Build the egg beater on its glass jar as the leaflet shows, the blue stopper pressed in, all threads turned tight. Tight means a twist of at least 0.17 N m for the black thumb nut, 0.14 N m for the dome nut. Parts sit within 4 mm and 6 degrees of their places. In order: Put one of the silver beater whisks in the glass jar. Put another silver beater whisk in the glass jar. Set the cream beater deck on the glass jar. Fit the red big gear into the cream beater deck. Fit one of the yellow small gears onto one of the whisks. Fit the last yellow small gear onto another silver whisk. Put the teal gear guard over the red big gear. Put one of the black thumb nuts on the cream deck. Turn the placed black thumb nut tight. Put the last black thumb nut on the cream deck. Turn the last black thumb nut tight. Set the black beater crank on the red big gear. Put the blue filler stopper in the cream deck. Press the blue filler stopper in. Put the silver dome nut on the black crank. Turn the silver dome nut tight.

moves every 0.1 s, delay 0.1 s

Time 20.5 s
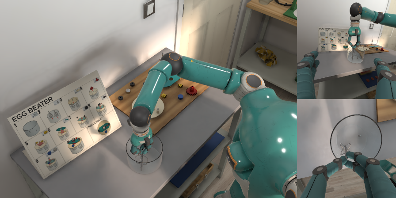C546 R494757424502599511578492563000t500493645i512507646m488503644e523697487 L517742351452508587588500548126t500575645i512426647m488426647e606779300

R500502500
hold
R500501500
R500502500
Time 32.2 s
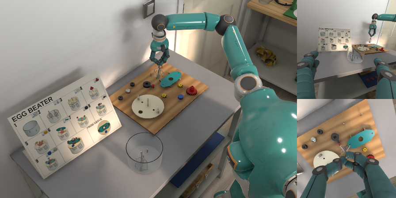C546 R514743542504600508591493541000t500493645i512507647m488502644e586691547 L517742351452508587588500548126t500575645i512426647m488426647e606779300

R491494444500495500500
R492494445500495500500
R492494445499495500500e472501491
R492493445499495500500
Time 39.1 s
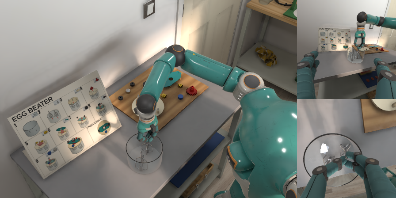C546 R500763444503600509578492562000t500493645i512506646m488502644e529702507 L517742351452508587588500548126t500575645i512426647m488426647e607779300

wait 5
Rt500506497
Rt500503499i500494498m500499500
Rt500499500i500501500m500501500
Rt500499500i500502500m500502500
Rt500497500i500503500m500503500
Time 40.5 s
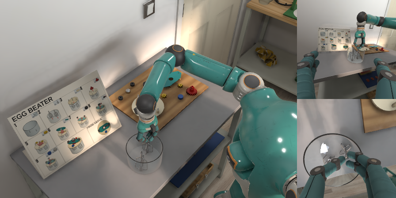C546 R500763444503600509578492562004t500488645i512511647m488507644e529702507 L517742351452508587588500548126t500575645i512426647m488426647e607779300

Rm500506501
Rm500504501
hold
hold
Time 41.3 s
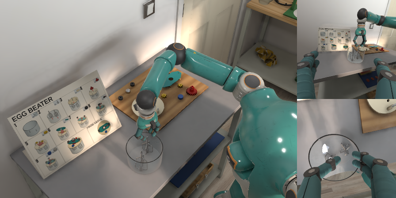C546 R500756445503600509578492562032t500474645i512524647m488524647e529700507 L517742351452508587588500548126t500575645i512426647m488426647e607779300

R500490542498490500500t500472500i500528500m500528500
R500504550498488499500t500475500i500529500m500529500
R500510553498487499500t500472500i500529499m500527500
R500510553499487500500t500481501i500518500m500522499
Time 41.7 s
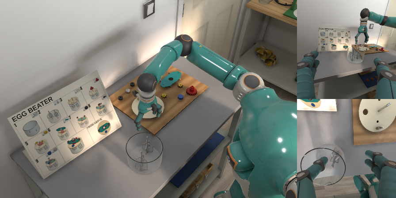C546 R500754463502600507567493574097t500443646i512557648m488557647e538699520 L517742351452508587588500548126t500575645i512426647m488426647e607779300

R500510553499487500500i500513499
R500511553498487500500t500494499e533497528
R500511553498487500500t500497499
R500510553498487500500
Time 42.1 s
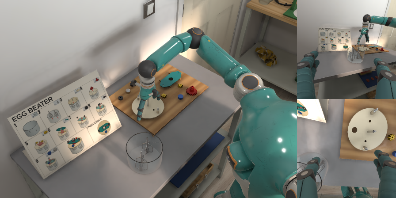C546 R500758486501600504552496585126t500426646i512574647m488574646e551699534 L517742351452508587588500548126t500575645i512426647m488426647e607779300

R500509551499488500500
R500509546499489500500
R500511535499492500500
R500513524499495500500
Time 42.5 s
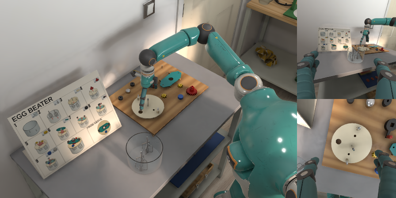C546 R500762507501600502537498593126t500425645i512574646m488574646e563698541 L517742351452508587588500548126t500575645i512426647m488426647e607779300

R500513512500497500500
R500512504500498500500
R499507500
R500503500
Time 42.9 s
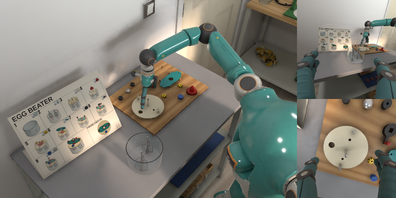C546 R500768511501600501533498595126t500425645i512574646m488574646e566699543 L517742351452508587588500548126t500575645i512426647m488426647e607779300

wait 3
Rt500496498i500504498m500504498
Rt500486492i500514493m500514493
Rt500478484i500523486m500523486
Rt500477482i500524484m500524484
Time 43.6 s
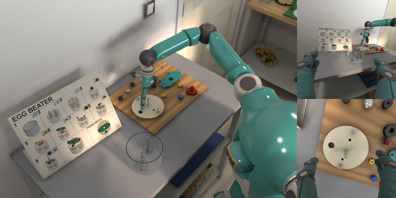C546 R500768511501600501533498595126t500421644i512578645m488578645e566699543 L517742351452508587588500548126t500575645i512426647m488426647e607779300

hold
Rm500509493
hold
hold
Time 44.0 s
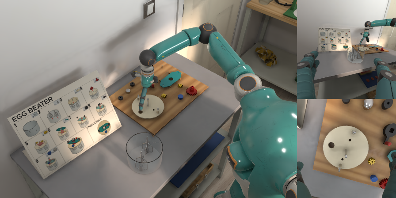C546 R500768511501600501533498595126t500399627i512601630m488601630e566699543 L517742351452508587588500548126t500575645i512426647m488426647e607779300

R500506500t500504503i500496502m500495503
R500512500t500505504i500495503
R500518499t500505504i500495503m500494503
R500522499500499500500t500500501i500499500m500499500
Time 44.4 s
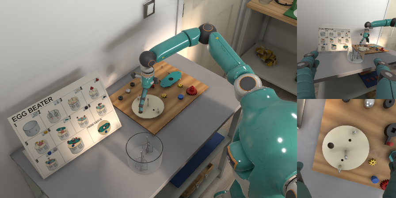C546 R500770511501600501533498595126t500401628i512598631m488598631e566700543 L517742351452508587588500548126t500575645i512426647m488426647e607779300

R500525500t500503502i500497502m500498502
R500524500t500502502i500498501m500500501
R500520500t500503502i500498502m500497502
R500515500t500505503i500496503m500494503
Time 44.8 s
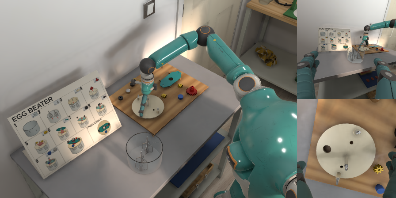C546 R500780511501600501532498595126t500404630i512595633m488595633e564703543 L517742351452508587588500548126t500575645i512426647m488426647e607779300

R500511500t500500501i500500499m500500499
R500508500t500502502i500498501m500502499
R500506500t500498499i500502499m500504498
R500504500i500502499
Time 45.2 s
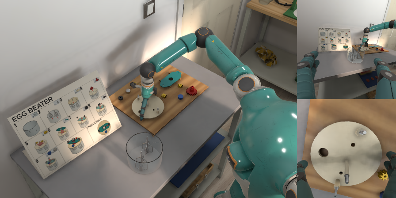C546 R500785511501600501532498595126t500405632i512593634m488593634e563705543 L517742351452508587588500548126t500575645i512426647m488426647e607779300

hold
hold
R499500499
hold
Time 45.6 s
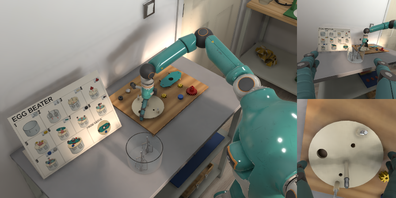C546 R500787511501600501532498595126t500405632i512595633m488595633e563705543 L517742351452508587588500548126t500575645i512426647m488426647e607779300

R500500500t500504503i500496502m500497501
Rt500512509i500488508m500489507
Ri500488508m500489507
Rt500510507i500492505m500489507
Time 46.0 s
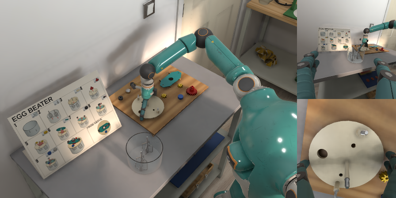C546 R500787511501600501532498595126t500411636i512589637m488590637e563705543 L517742351452508587588500548126t500575645i512426647m488426647e607779300

Rt500501500i500499500m500499500
Rt500508504i500494503m500495503
Rt500516507i500487506m500488505
Rt500523510i500482508m500483508
R500500500
R500497500
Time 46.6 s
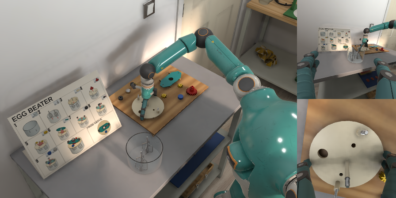C546 R500786511501600501532498595126t500413638i512586639m488587639e563705543 L517742351452508587588500548126t500575645i512426647m488426647e607779300

R500492500
R499485500
R500482500500499501500
R500484500
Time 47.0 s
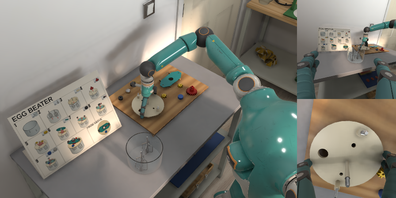C546 R500782511501600501532498595126t500414638i512586639m488587639e563704543 L517742351452508587588500548126t500575645i512426647m488426647e607779300

R500487500
R500493500
hold
hold
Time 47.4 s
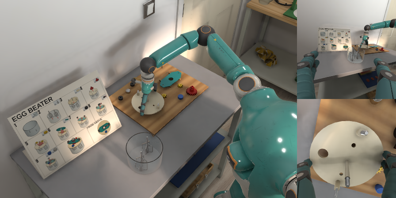C546 R500778511500600501531499595126t500414638i512586639m488587639e565702543 L517742351452508587588500548126t500575645i512426647m488426647e607779300

R500489495500502499500
R500478489500505499500e498493496
R500470478500512500500e494492495
R501468470500518500500e491493493
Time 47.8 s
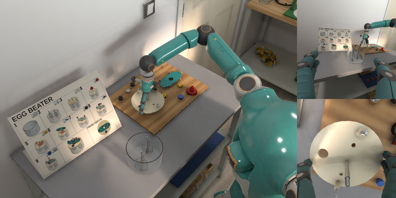C546 R500772508501600501536498593126t500414638i512586639m488587639e564701543 L517742351452508587588500548126t500575645i512426647m488426647e607779300

R501473466500521499500
R500480467500523499500
R500485469500524500500
R501487471499524500500
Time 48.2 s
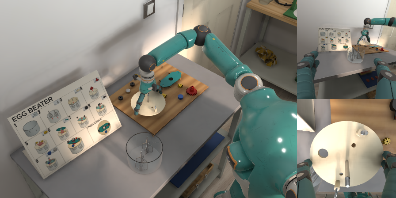C546 R500762494502600501564498577126t500414638i512586639m488587639e559699539 L517742351452508587588500548126t500575645i512426647m488426647e607779300

R501488471499524500500
R500489472499524499500
R500488472500524499500
R500488471500524499500
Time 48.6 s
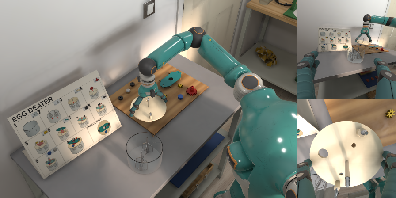C546 R500756482502600500587498550126t500414638i512586639m488587639e553699535 L517742351452508587588500548126t500575645i512426647m488426647e607779300

R501489468499524500500
R501492466499523500500e484495484
R501500469500517500500
R500508476500511500500
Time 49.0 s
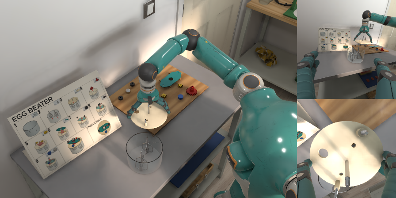C546 R501753468502600499598498518126t500414638i512586639m488587639e546698529 L517742351452508587588500548126t500575645i512426647m488426647e607779300

R500509487
R500503496499502500500
Ri500482507m500485506
hold
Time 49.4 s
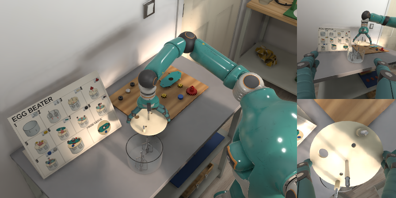C546 R501755463502600499599498510126t500414638i512586639m488587639e542698525 L517742351452508587588500548126t500575645i512426647m488426647e607779300

R500500498
R498500490
R497500480
R495500468
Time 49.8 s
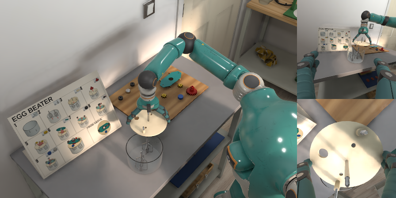C546 R500755460502600498599498510126t500414638i512586639m488586639e541699524 L517742351452508587588500548126t500575645i512426647m488426647e607779300

R493500460501500500500
R493501459
R494501463
R495502471500500501500
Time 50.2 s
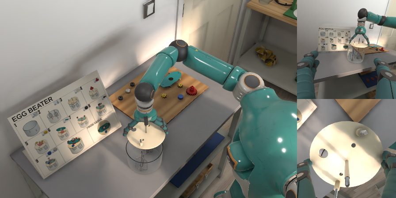C546 R498756444502600499599498510126t500414638i512586639m488586639e532700512 L517742351452508587588500548126t500575645i512426647m488426647e607779300

R497505479
R498508489
R499509495
R500507499
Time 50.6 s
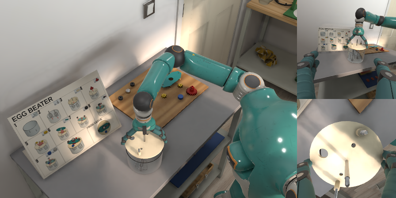C546 R496759436502600500599499510126t500414638i512586639m488586639e528701504 L517742351452508587588500548126t500575645i512426647m488426647e607779300

R500505500
R500503500
hold
hold
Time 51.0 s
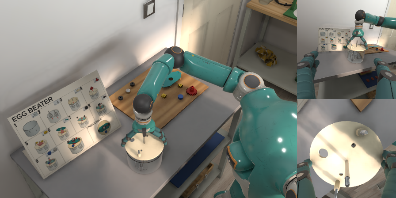C546 R496761436501600499599499510126t500414638i512586639m488586639e528702504 L517742351452508587588500548126t500575645i512426647m488426647e607779300

hold
R500500500
R500501500
R500503500
R500504500e500498500
R500505500
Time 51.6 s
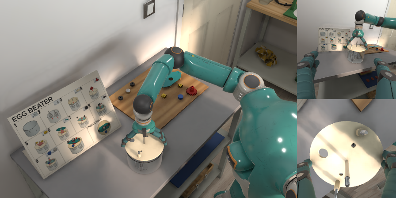C546 R496762436501600499599499510126t500414638i512586639m488586639e527703504 L517742351452508587588500548126t500575645i512426647m488426647e607779300

R500504500
R500505500
R500505500
R500505500
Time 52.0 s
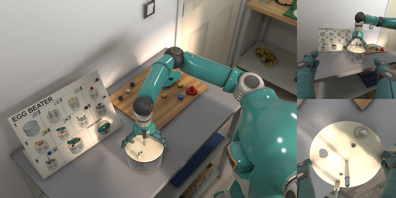C546 R496764436502600499599499510126t500414638i512586639m488586639e527703504 L517742351452508587588500548126t500575645i512426647m488426647e607779300

R500505500
R500505500
R500504500
hold
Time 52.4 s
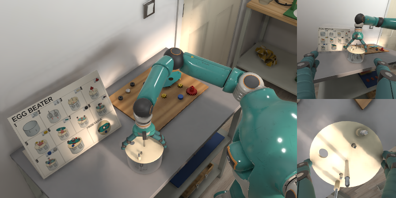C546 R496766436501600499599499510126t500414638i512586639m488586639e527704504 L517742351452508587588500548126t500575645i512426647m488426647e607779300

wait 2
R500500500t500510505i500491505m500493504
Rt500499500i500500501m500500501
Rt500498499i500502499m500502499
Rt500497498i500502498m500502498
Rt500497497i500503497m500504497
Rt500495495i500505496m500505496
Rt500496496i500504497m500504497
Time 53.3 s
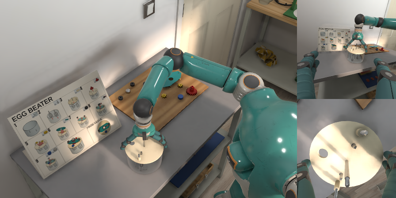C546 R496767436501600499599499510126t500410636i512589637m488590637e527704504 L517742351452508587588500548126t500575645i512426647m488426647e607779300

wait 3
Ri500501500
hold
R500497500
R500491500
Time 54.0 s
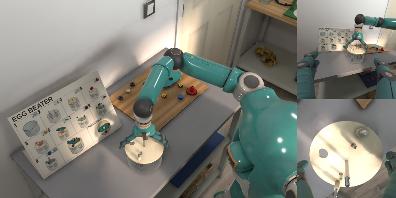C546 R496767436501600499599499510126t500406632i512593634m488593634e527704504 L517742351452508587588500548126t500575645i512426647m488426647e607779300

R500483500
R500477500
R500476500
R500480500
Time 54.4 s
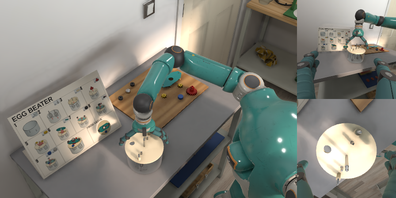C546 R496759436501600499599499510126t500406632i512593634m488593634e528702504 L517742351452508587588500548126t500575645i512426647m488426647e607779300

R500487500
R500494500
hold
hold
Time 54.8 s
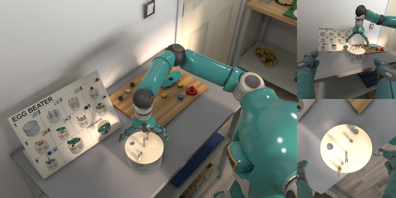C546 R496754436501600499599499510126t500406632i512593634m488593634e528699504 L517742351452508587588500548126t500575645i512426647m488426647e607779300

R503490507t500502502i500497501m500496503
R507481516t500510508i500489507m500488508
R513475527500498500500i500489507m500488508
R519477537500497500500t500511508i500488508m500487508
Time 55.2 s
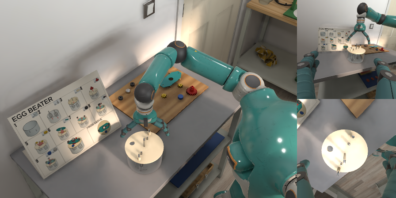C546 R498749440501600499599499511126t500411636i512588638m488587638e530697506 L517742351452508587588500548126t500575645i512426647m488426647e606779300

R521488544500496500500t500512507i500489507m500489507
R523503547501495499500t500512506i500489506m500490505
R523511547501495499500t500510504i500489504m500490503e534499538
R523512547500494500500t500508501i500489502m500489501
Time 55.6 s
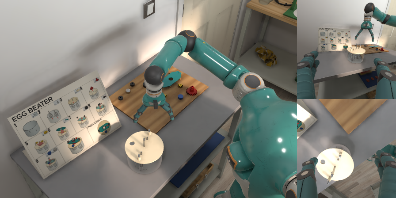C546 R507746459501600500599499517126t500424645i512575646m488574646e541695522 L517742351452508587588500548126t500575645i512426647m488426647e607779300

R523512547500494500500t500505500i500487500m500487500
R523513547501494500500t500504500i500489500m500488500
R522513547501493500500t500507500i500489500m500489500
R522513547500493500500t500510500i500488500m500488500
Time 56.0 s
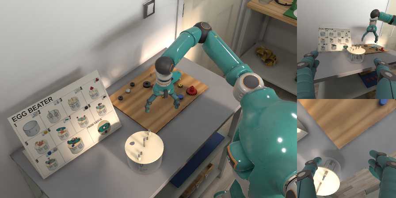C546 R517751480501600500597499526111t500432646i512561647m488560647e559695538 L517742351452508587588500548126t500575645i512426647m488426647e607779300

R523513547500494500500t500510500i500488500m500488500
R523513547500494500500t500509500i500489500m500488500
R523513547501494500500t500508500i500488500m500488500
R522513547501495500500t500508500i500488500m500488500
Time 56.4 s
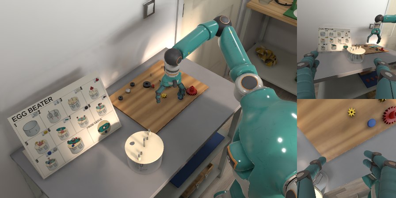C546 R527757500501600500594499535087t500443646i512548647m488546647e582692547 L517742351452508587588500548126t500575645i512426647m488426647e607779300

R522516546500495500500t500509500i500488500m500488500e545493502
R521519544500496500500t500510500i500488500m500488500e539495500
R517519536t500510500i500488500m500489500e528496498
R512517525501499499500t500510500i500495500m500495500
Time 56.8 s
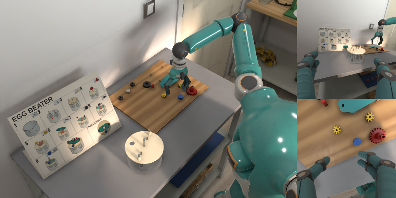C546 R536764519501600500591499541062t500454646i512534647m488533647e601689548 L517742351452508587588500548126t500575645i512426647m488426647e607779300

R506510513t500509500i500495500m500495500
Rt500512500i500496500
Rt500512500
Rt500503499i500496499m500496499
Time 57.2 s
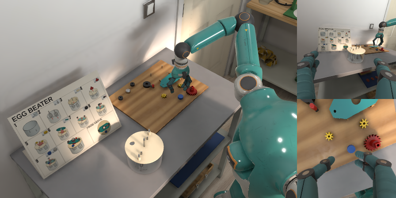C546 R539767524501600501591499541044t500466646i512527647m488527647e606688547 L517742351452508587588500548126t500575645i512426647m488426647e607779300

Rt500509497i500491498m500492498
Rt500503500i500500499m500501500 B500500499
Ri500502500m500502500 B501499489
Rt500500501i500504501m500504501 B502499472
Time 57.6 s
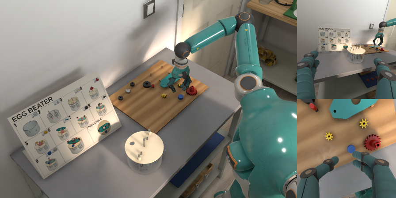C546 R539767524501600501591498541032t500473645i512523646m488523646e606688547 L516742352452508587588500548126t500575645i512426647m488426647e607779300

B502498455
B502498449
B503498454
B502498469
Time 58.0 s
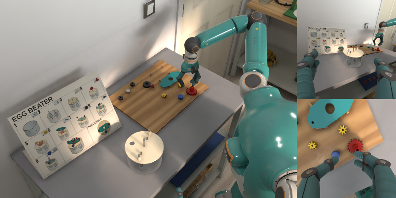C546 R553767535501600501596499529036t500473645i512526646m488526646e620688549 L508742367464508593593500536126t500575645i512426647m488426647e593779303

hold
hold
hold
hold
